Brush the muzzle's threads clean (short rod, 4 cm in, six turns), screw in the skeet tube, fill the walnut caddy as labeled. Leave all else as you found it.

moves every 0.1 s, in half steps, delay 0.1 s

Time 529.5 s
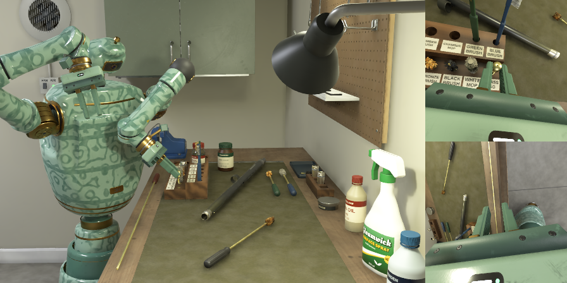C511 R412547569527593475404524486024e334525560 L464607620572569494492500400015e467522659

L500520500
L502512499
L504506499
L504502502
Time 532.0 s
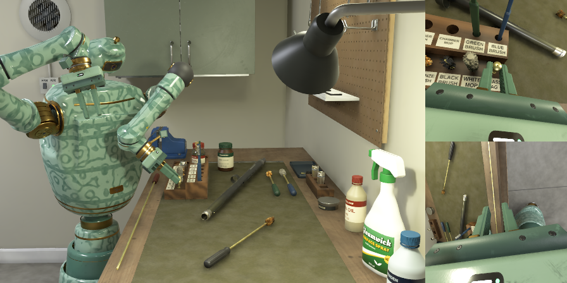C511 R411547569527593475404524486024e334525560 L464610620573568494492500400015e466524657

L504502502
hold
L502502506
L500502507
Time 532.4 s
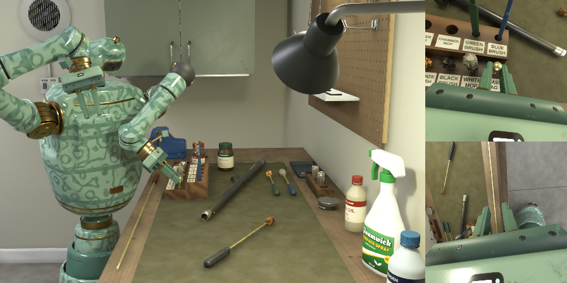C511 R411547569527593475404524486024e334525560 L464610620572569493491500400015e467524658

L499502506
L495502504
hold
L496504501
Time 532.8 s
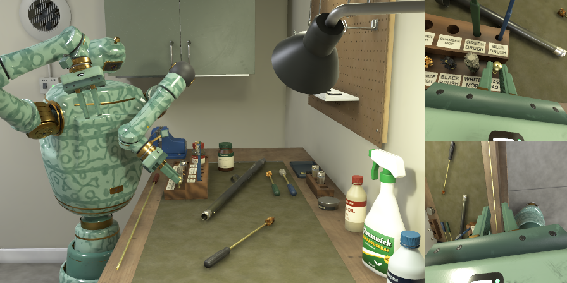C511 R412547569527593475404524486024e334525560 L464610621572569494492500400015e467523657

L498504497
L499504496
hold
L502504496
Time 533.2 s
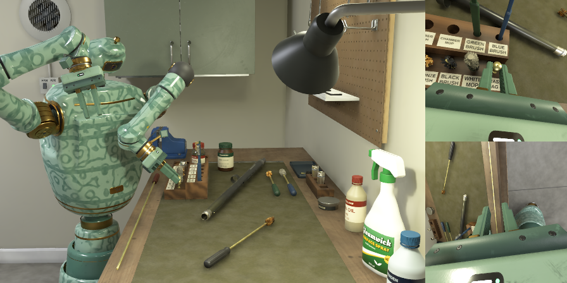C511 R412547569527593475404524486024e334525560 L464610620573569495492501400015e466524657

L503504498
L504504499
L503508500
L500510503
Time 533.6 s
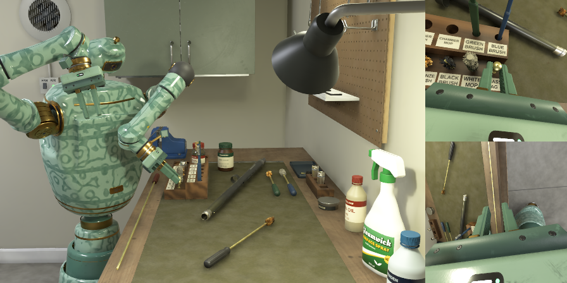C511 R411547569527593475404524486024e334525560 L464610620573568494492500400015e467524657

L500512503
hold
hold
L505506504
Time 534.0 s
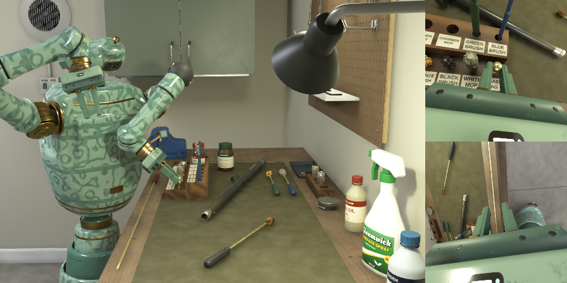C511 R411547569527593475404524486024e334525560 L464610620573568494492500400015e466524657

L506502505e519504509
L505502506
L503502508
L500502507
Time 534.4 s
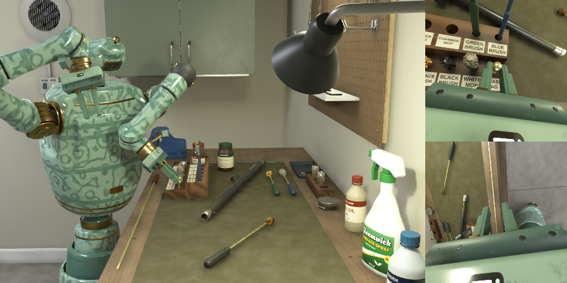C511 R411547568527593475404524486024e334525560 L464610620572569493491499400015e468524658

L498502507
L496502505
L497502502
L499502498
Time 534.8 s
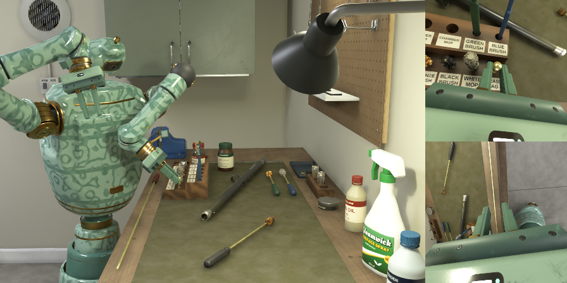C511 R412547569527593475404524486024e334525560 L464611620572569494492500400015e467524657

L500500497
L503500498
L504500499
L506500501
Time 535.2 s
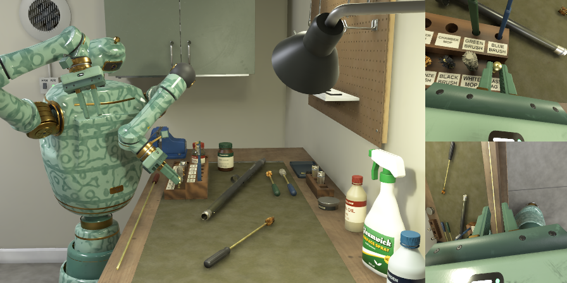C511 R411547569527593475404524486024e334524560 L464611620572570494492500400015e468525657

hold
L505500504
L506500505499500498500
L502502503
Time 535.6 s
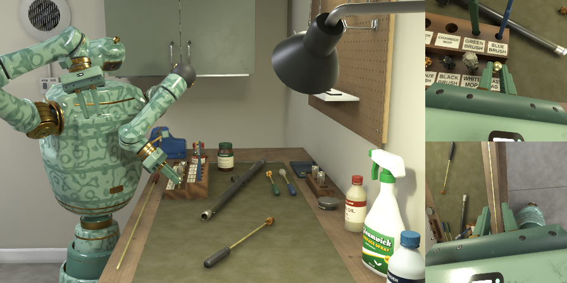C511 R411547569527593475404524486024e334524560 L464611620571570493491499400015e468524658

L500506503
hold
hold
hold
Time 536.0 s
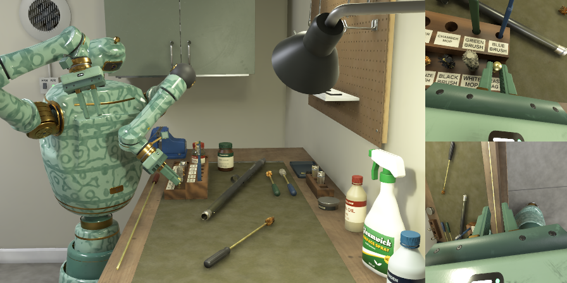C511 R412547569527593475404524486024e334525560 L464612620572569494492500400015e468525657

L501504502
L501508502
L501508502
L501502502500500500512
L501500502
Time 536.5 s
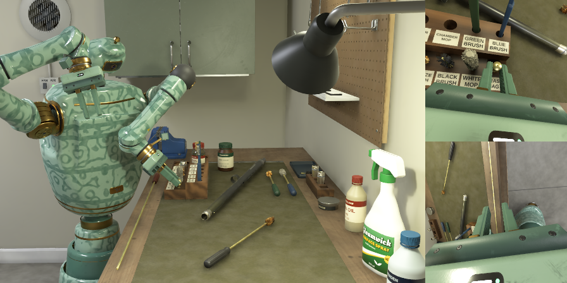C511 R412547569527593475404524486024e334524560 L464613620572569494491500400017e468526657

hold
hold
hold
hold
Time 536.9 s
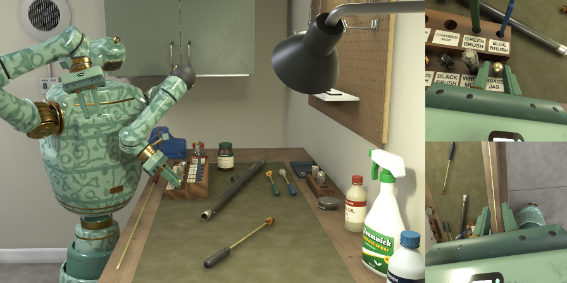C511 R412547569527593475404524486024e334524560 L464613620572569494492500400027e468526657

hold
L491492502
L482482503
L472472503
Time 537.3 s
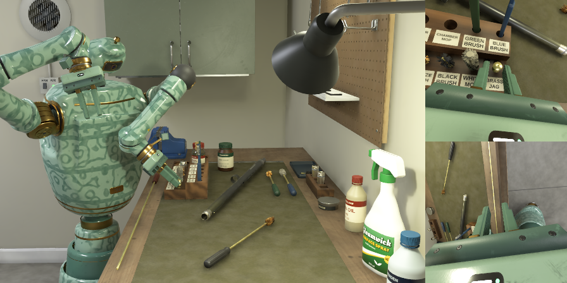C511 R412547569527593475404524486024e334524560 L463612621572569494492500400027e467525657

L463464507498498501511
L462446526494492509500
L469430545490484517500
L500432567489478526500
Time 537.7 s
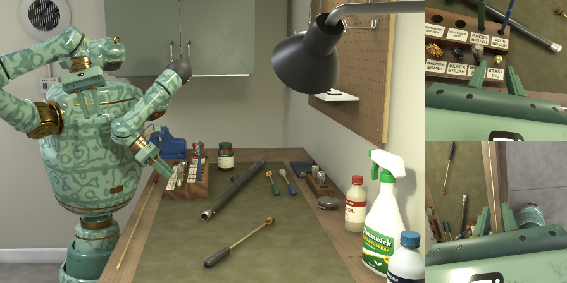C511 R412547568527593475404524486024e334525560 L455602624569572494495497400038e467517662

L534442579489474533500e605478609
L562456581488472541500e628506639
L576470576489470546500e625524661
L580480568487470550500
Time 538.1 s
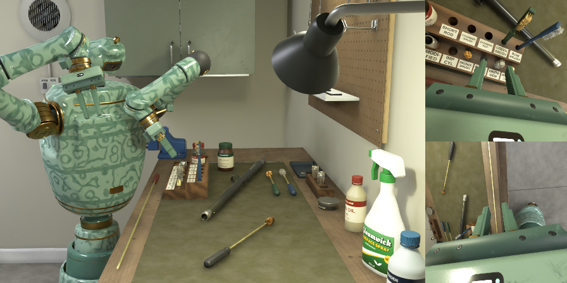C511 R412547569527593475404524486024e334525560 L464591640549587498516489402038e491517690

L579486556485472551500
L581492545482472553500
L582496536480472550500
L586498528475470546500
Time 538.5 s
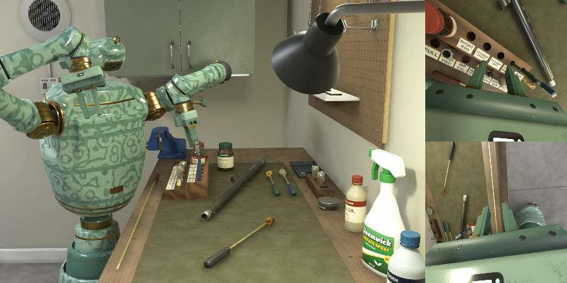C511 R412547569527593475404524486024e334525560 L481588651513599493541488410038e503532725

L588500522472468543500
L596504516470462537500
L603506511469458528500
L611512505471454521500
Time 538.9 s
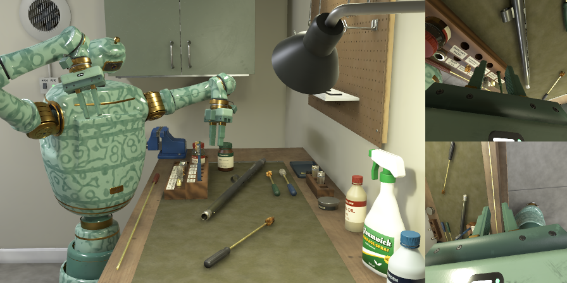C511 R412547569527593475404524486024e334525560 L501588655488595471567486427038e502546745

L612514499475450516500
L615520494478448514500
L618524487481450511500
L616528481486454511500
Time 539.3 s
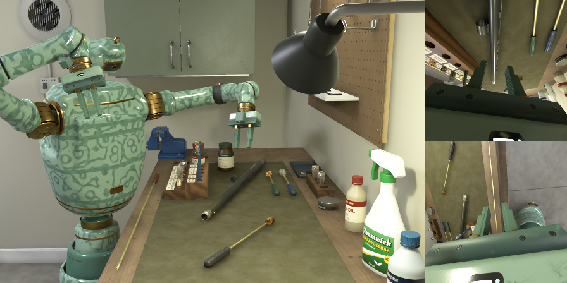C511 R412547569527593475404524486024e334525560 L525592655490586450590486459038e501552749

L614534475488458514500
L607540470488464514500e519510446
L601544465490468513500
L577546463491476512500
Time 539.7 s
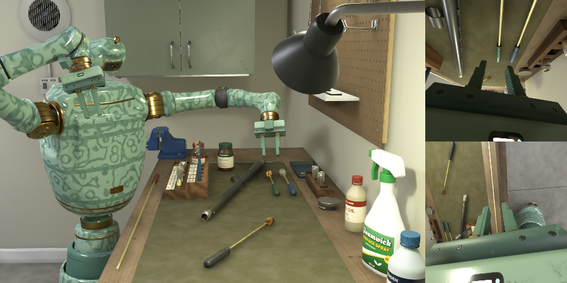C511 R412547569527593475404524486024e334524560 L550600650498580440599494488038e506555738

L551544465490484510500
L525528477494490505500
L504508489
hold
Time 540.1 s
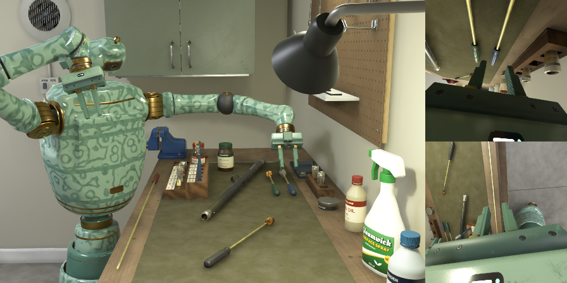C511 R412547569527593475404524486024e334524560 L560608645499577436600500499038e507559731

hold
hold
hold
L499498498
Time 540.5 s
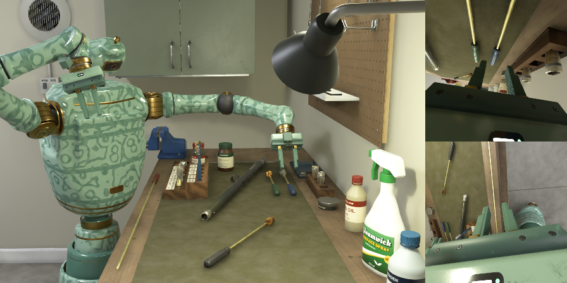C511 R412547569527593475404524486024e334524560 L560608645500577436600500499038e507558731

hold
L499498498
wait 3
L497524475
L495550454
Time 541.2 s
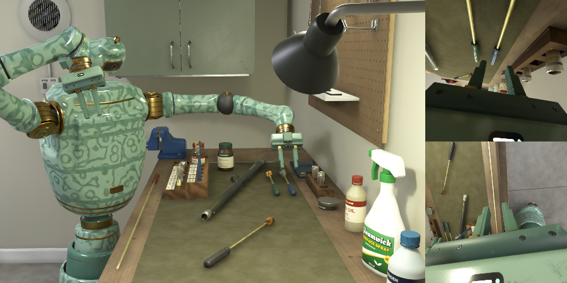C511 R412547569527593475404524486024e334524560 L560608644500577436600500499038e508559728

L496558448500498500500
L497550455
L497536470
L499522481
